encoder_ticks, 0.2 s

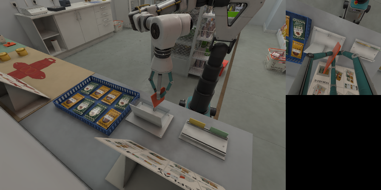R joints 69 49 -67 105 77 -99 -17, 583 -263 195, 0 0 -100, 36 93 0, 5, tips 0 -8 200, 8 5 200, -8 5 200. Torso joints 418. Base. Camera 1026 -154 617, -68 -29 -68, -37 93 -3
2833,2607,1283,3238,2930,921,1850,5,0,-8,200,8,5,200,-8,5,200,418,0,0,2048

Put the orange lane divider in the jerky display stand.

2809,2656,1278,3242,2923,949,1701,0,0,0,198,4,-2,198,-5,-2,198,418,0,0,2048
